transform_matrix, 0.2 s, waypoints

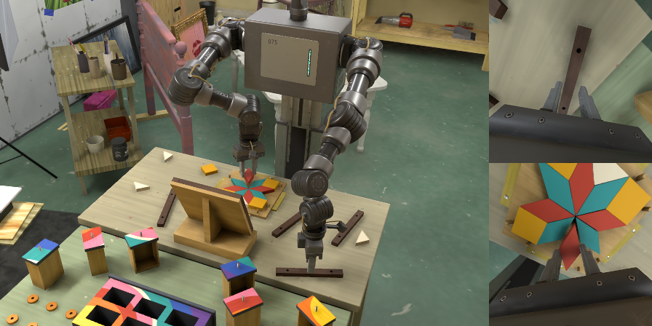R 321 -73 878, -1 0 -100, 72 -70 0, 36. L 676 285 865, 0 0 -100, 93 38 0, 33. Base. Camera 1756 539 1948, -77 -33 -55, -40 91 1
right matrix: 0.696 0.718 -0.006 0.321 0.718 -0.696 -0.002 -0.073 -0.006 -0.002 -1.000 0.878; gripper: 0.036
left matrix: -0.379 0.926 0.000 0.676 0.926 0.379 -0.002 0.285 -0.002 -0.001 -1.000 0.865; gripper: 0.033
base: 0.000 0.000 0.000

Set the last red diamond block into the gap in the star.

right matrix: 0.697 0.717 -0.005 0.321 0.717 -0.697 -0.002 -0.072 -0.005 -0.002 -1.000 0.876; gripper: 0.033
left matrix: -0.379 0.925 0.002 0.675 0.925 0.379 0.000 0.284 -0.001 0.002 -1.000 0.860
